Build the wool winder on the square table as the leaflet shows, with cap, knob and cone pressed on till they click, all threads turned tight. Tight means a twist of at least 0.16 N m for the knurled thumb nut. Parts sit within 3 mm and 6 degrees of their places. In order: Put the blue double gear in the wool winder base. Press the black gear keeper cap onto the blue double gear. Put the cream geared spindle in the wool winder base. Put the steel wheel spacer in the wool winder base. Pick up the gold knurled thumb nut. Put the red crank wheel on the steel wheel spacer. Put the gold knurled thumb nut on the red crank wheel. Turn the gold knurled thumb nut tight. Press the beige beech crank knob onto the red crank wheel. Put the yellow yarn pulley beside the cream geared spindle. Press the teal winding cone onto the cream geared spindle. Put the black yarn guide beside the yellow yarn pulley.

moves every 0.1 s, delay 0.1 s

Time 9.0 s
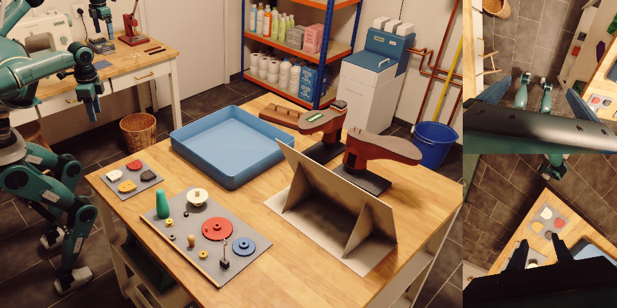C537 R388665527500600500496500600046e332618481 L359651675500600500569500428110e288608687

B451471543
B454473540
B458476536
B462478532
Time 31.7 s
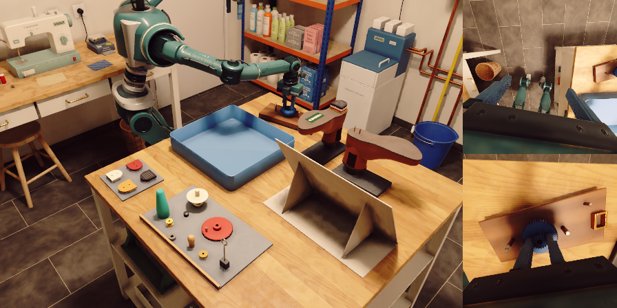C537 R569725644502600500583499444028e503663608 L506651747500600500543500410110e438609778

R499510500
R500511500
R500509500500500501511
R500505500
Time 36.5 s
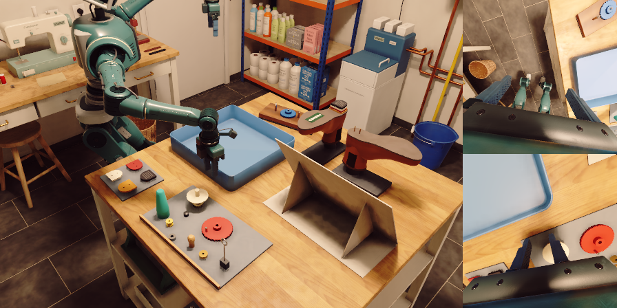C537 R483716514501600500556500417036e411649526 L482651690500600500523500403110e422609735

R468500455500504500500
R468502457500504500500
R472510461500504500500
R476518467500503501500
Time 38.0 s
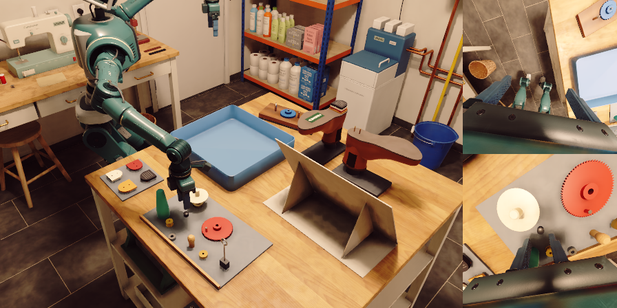C537 R463725486501600500549500413036e403646524 L482651690500600500523500403110e422609735

hold
hold
R500504500500502500500
R501510499500505500500
R501514499500508500500
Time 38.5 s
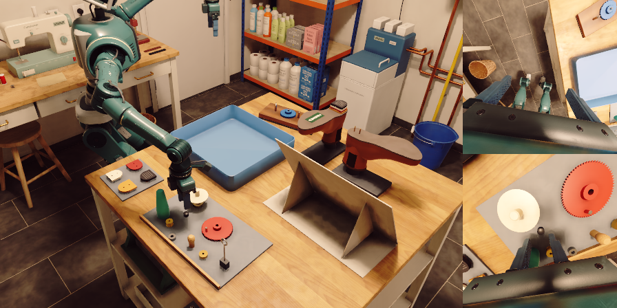C537 R463726486501600500548500412036e403646524 L482651690500600500523500403110e422609735

R500516499500508500500
R500517499500506500500
R500518500500503500500
R500515500
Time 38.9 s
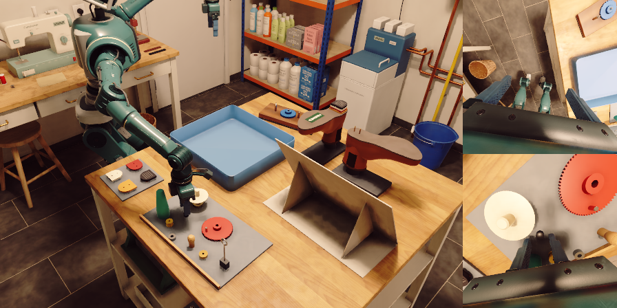C537 R463733486501600501538500408036e406649525 L482651690500600500523500403110e422609735

R500510500
R500504499500500500500
R500501500
hold
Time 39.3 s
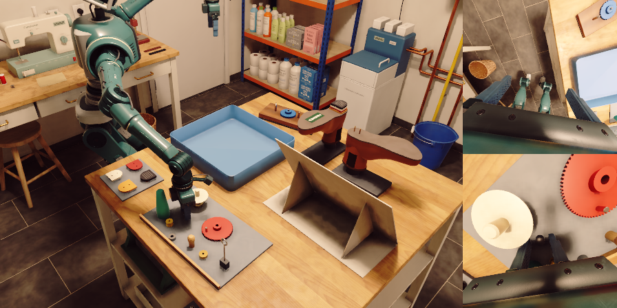C537 R463737486501600500537500407036e408651526 L482651690500600500523500403110e422609735

R500500501500500500464
R500500500
hold
hold
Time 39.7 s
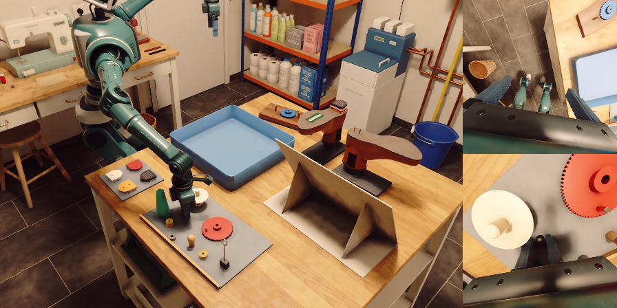C537 R463737486501600500537500407020e408651526 L482651690500600500523500403110e422609735

hold
hold
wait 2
R500488500
R501474501
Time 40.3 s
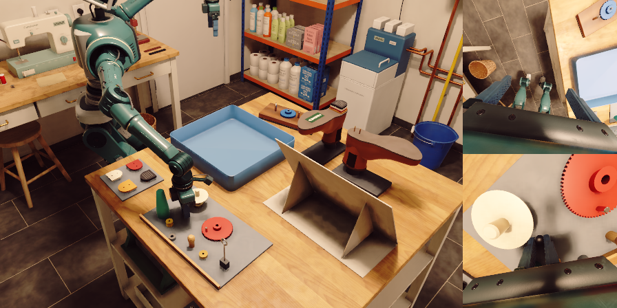C537 R463737486501600501537500407017e408651526 L482651690500600500523500403110e422609735

R502462503
R504457509500499500500
R510462521500497500500
R517473534500495500500
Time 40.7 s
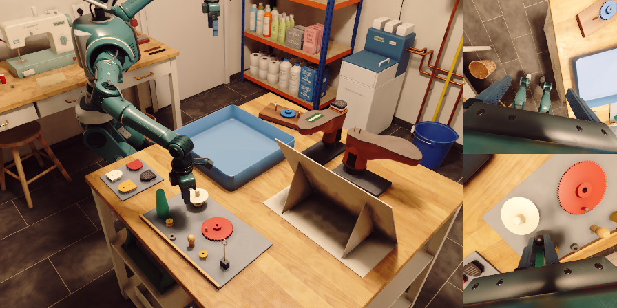C537 R465720489501600500538500408017e402645524 L482651690500600500523500403110e422609735

R521486542500494500500
R522495545501494500500
R523500547501494500500
R523501548500493500500
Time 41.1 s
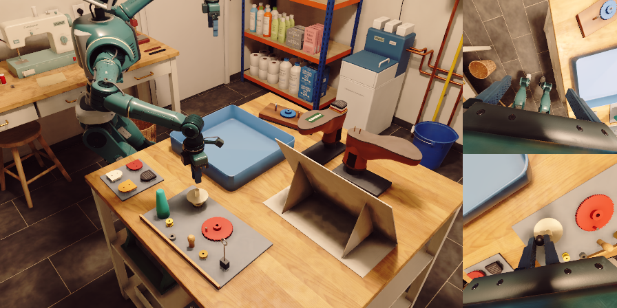C537 R474715507501600500547500411017e402644524 L482651690500600500523500403110e422609735

R523500548500493500500
R523500548501493500500
R523501547501494500500
R523501547500494500500
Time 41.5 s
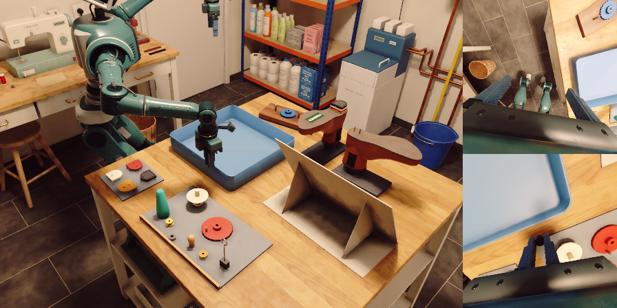C537 R484715528501600501556500417017e408648526 L482651690500600500523500403110e422609735

R523500547500493500500e526510509
R522500547500493500500
R523500547500494499500
R522502547500494500500
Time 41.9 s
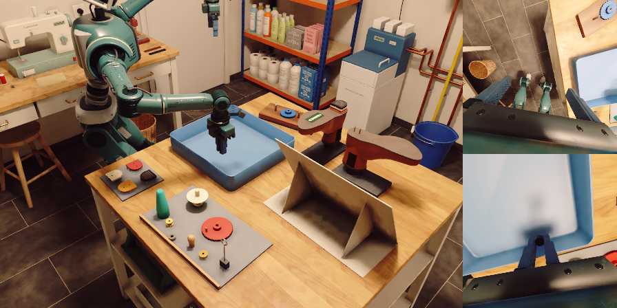C537 R494715549501600500564500423017e420653530 L482651690500600500523500403110e422609735

R523500548500493500500
R523500548500493500500
R522500547500493499500
R522500547500494499500
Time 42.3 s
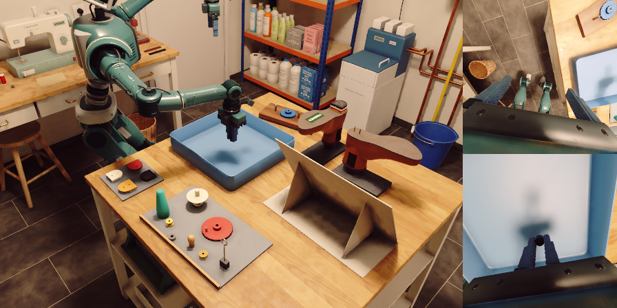C537 R504715570500600500571500430017e433658539 L482651690500600500523500403110e422609735

R523500547500494500500
R522501547500493500500
R522501547500493500500
R522501547500493500500
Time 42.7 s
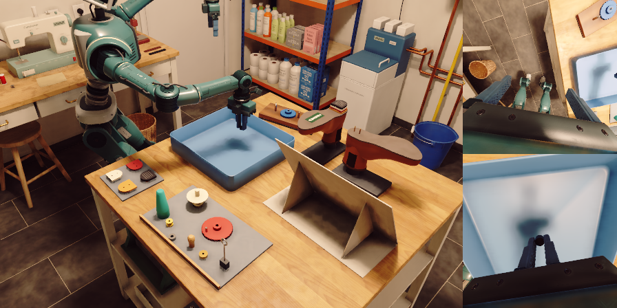C537 R514715590500600500578500437017e446661552 L482651690500600500523500403110e422609735

R522500547500493499500
R521500545500494499500
R519499538500495499500
R514500529500496499500
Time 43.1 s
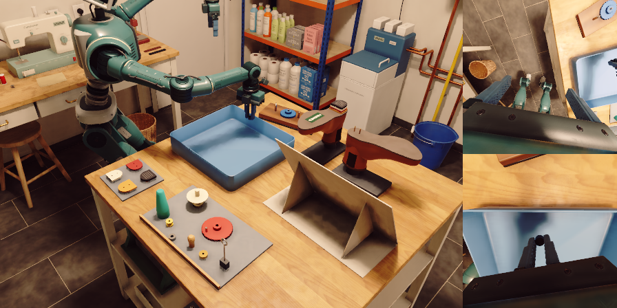C537 R524715610500600500584500445017e457662571 L482651690500600500523500403110e422609735

R508500516
R502500505500499500500
R500500500
hold
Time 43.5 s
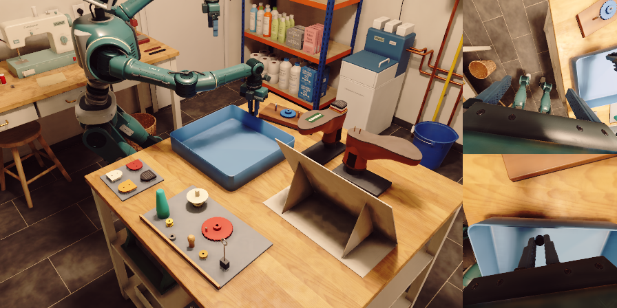C537 R526715616501600500585499448017e460661580 L482651690500600500523500403110e422609735

B501501500
B507503499
B518508498
B531514497
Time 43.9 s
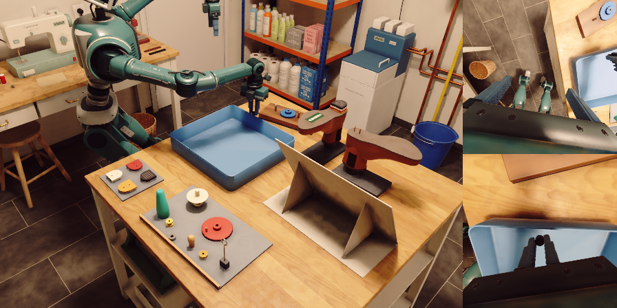C537 R528715617501600500585499447017e461661580 L483650691501600500522500403110e423609736

B541520496
B549523495
B554525495
B555526495
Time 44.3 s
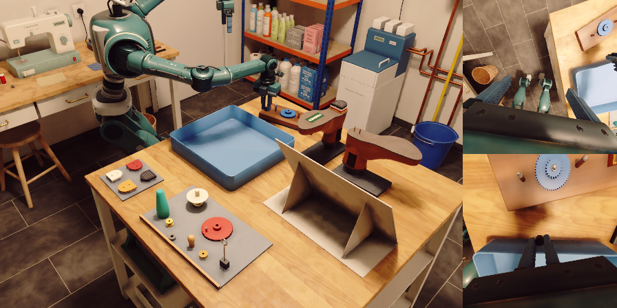C537 R544715628501600500584499446017e475661591 L500651703500600500521500402110e439609747

B553525495
B549523495
B541519495
B531514496
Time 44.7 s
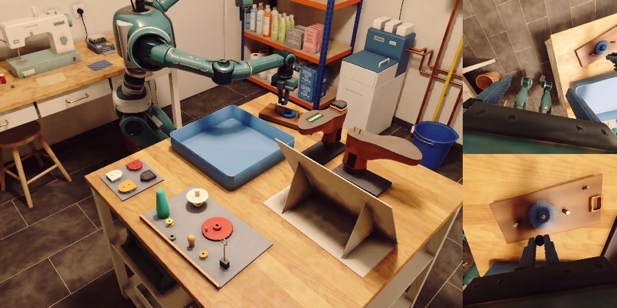C537 R563716641501600500584500445017e494661605 L521651716500600500520500402110e460609761

B519509498
hold
hold
hold
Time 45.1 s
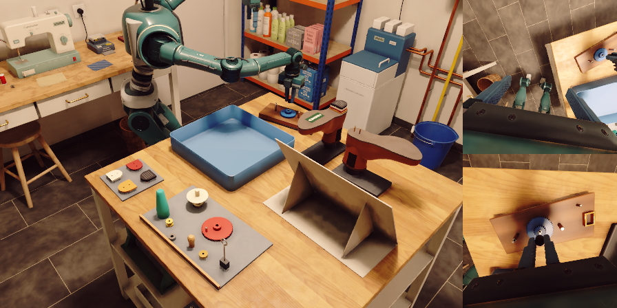C537 R569716645501600500583500445017e502661611 L527651720500600500519500402110e469609767

hold
hold
hold
hold
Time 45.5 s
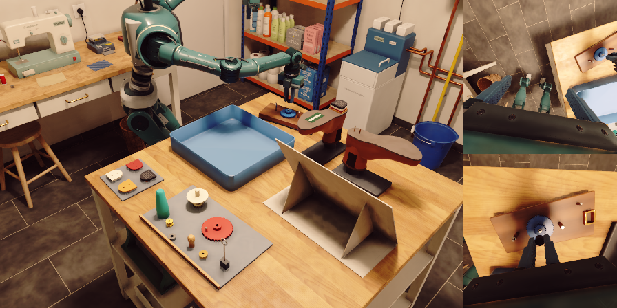C537 R569715644501600500583500445017e501661610 L527651720500600500519500402110e469609767

R500508500
R500517500
R500520500
R500517499
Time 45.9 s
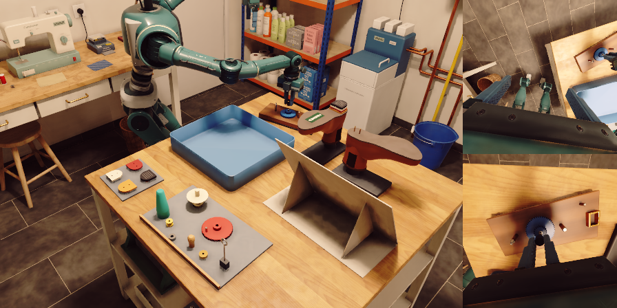C537 R569720644501600500583500445017e501663611 L527651720500600500519500402110e469609767

R500513499
R500509500
R500505501
hold
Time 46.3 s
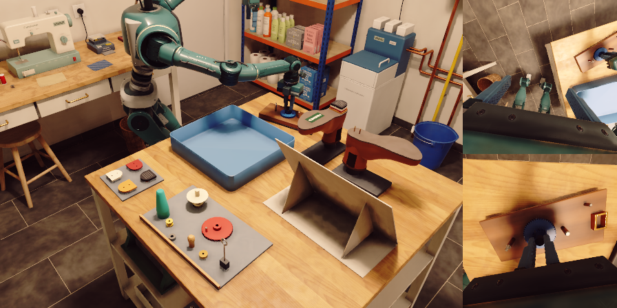C537 R569725644501600500583499444017e501665612 L527651720500600500519500402110e469609767

hold
hold
R500503500
R500506500
R500507500
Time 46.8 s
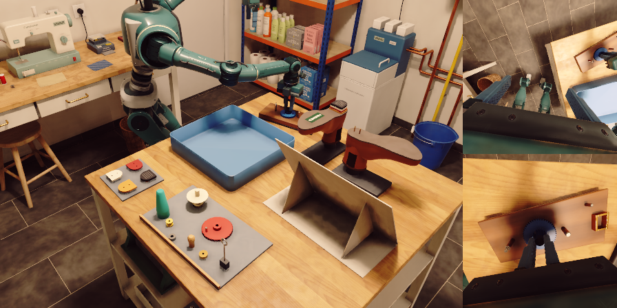C537 R569726644501600500583499445017e501666612 L527651720500600500519500402110e469609767

R500509500
hold
hold
R500505501
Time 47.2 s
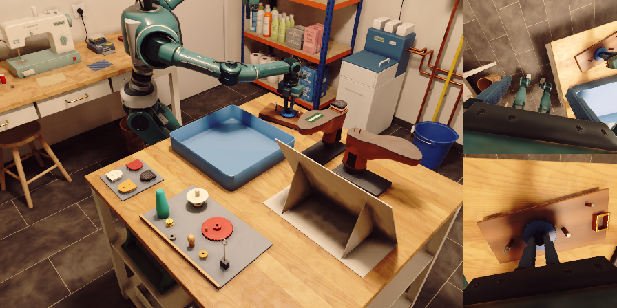C537 R569726644501600500583499444017e501666612 L526651720501600500519500402110e469609767

R500501501
R500498501
R500496501
hold
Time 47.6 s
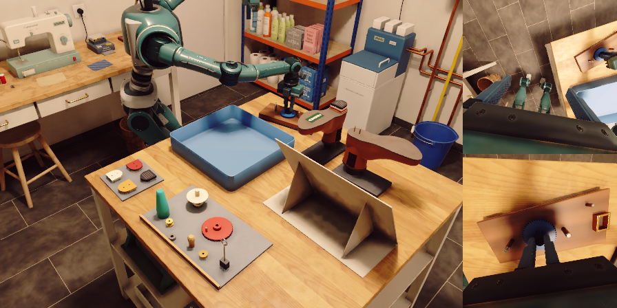C537 R569726644500600500583500444017e501666612 L527651720500600500519500402110e469609767

hold
R500497501
R500499501500500500511
hold
hold
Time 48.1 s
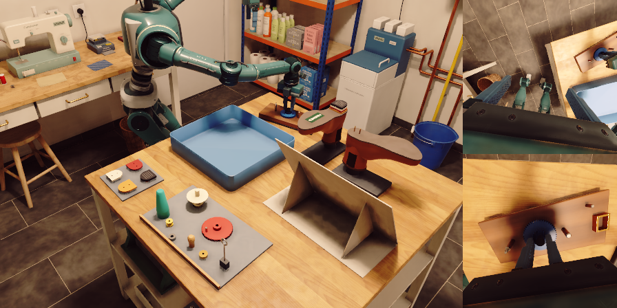C537 R569726644501600500583500445027e501666612 L527651720500600500519500402110e469609767

hold
R499499498
R498489496
R495479492500499500506
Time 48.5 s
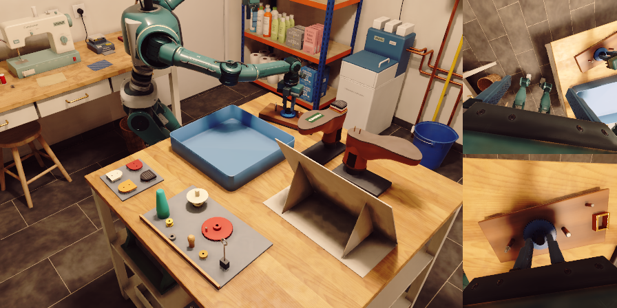C537 R569725644500600500583500445028e501665612 L527651720500600500519500402110e469609767

R487480479500497500500
R479487465500496500500
R474494456500495500500
R471496454500495501500
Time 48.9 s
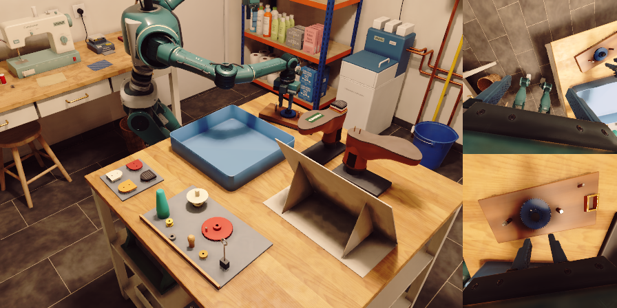C537 R562718633501600500586499448034e497663600 L527651720500600500519500402110e469609767

R470497453500495501500
R471497453500494501500
R471498453500494500500
R470499453500495501500
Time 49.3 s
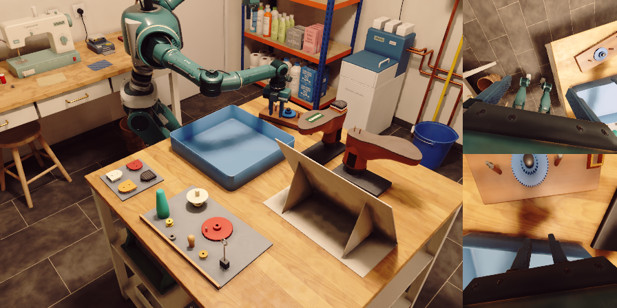C537 R549716612501600500590499456034e484661580 L527651720500600500519500402110e469609767

R471499453500495501500
R471499453500494501500
R471500453500494500500
R471500453501495500500
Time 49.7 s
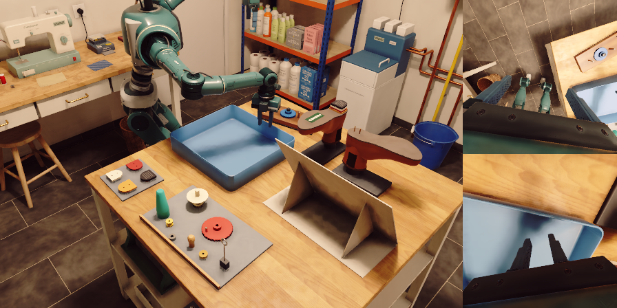C537 R536716592501600500593499464034e468657567 L527651720500600500519500402110e469609767

R471499453500495501500
R471499453500495501500
R471500453500495500500
R470500453500495500500
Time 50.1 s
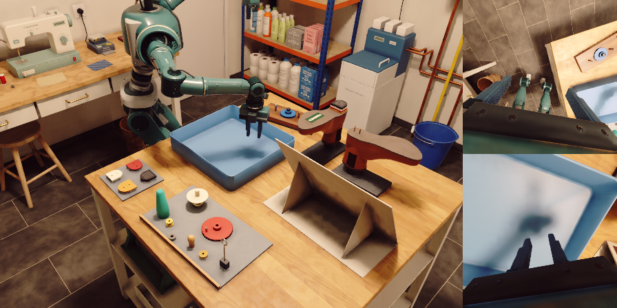C537 R523716571501600501596499471034e452650559 L527651720500600500519500402110e469609767

R470499453500494501500
R471500453500494501500
R471500453500495500500
R470499453499495500500e478491498
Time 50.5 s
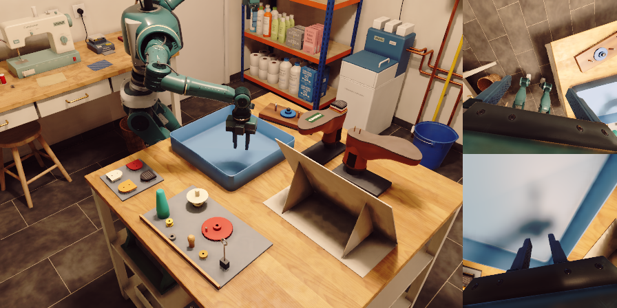C537 R510716551501600501598500480034e439643556 L527651720500600500519500402110e469609767

R470499453499494500500
R471500454500494500500
R471500453500495501500
R471499453500495501500
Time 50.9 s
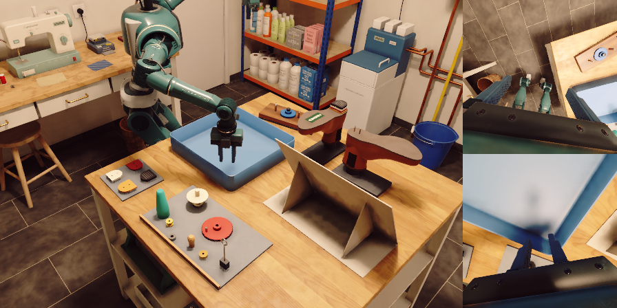C537 R497716530501600501599499488034e430640556 L527651720500600500519500402110e469609767

R470499453500494500500
R470500454500494500500
R472500455499495500500
R475500458499495500500
